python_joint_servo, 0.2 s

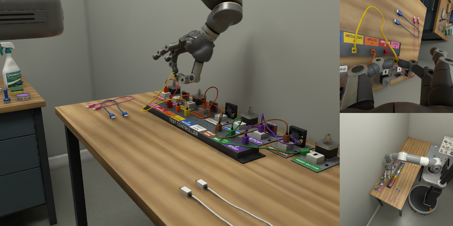R joints -21 68 -36 83 -81 -97 72, 608 132 145, -27 57 -78, 1 81 59, 8, tips 0 -18 158, 30 95 176, 0 14 160, -30 94 176. Torso joints 968. Base. Camera -84 -749 378, 57 76 -31, 80 -60 -1
arm.servo_j([-0.371, 1.193, -0.627, 1.442, -1.420, -1.689, 1.263])
arm.gripper.move(0.008)
arm.move_thumb(0.000, -0.018, 0.158)
arm.move_index(0.030, 0.095, 0.176)
arm.move_middle(0.000, 0.014, 0.160)
arm.move_ring(-0.030, 0.094, 0.176)
torso.move(0.968)
base.move(0.000, 0.000, 0.000)

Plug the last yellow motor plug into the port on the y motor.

arm.servo_j([-0.357, 1.196, -0.599, 1.428, -1.387, -1.615, 1.533])
arm.gripper.move(0.000)
arm.move_thumb(0.000, -0.007, 0.151)
arm.move_middle(0.000, -0.004, 0.150)
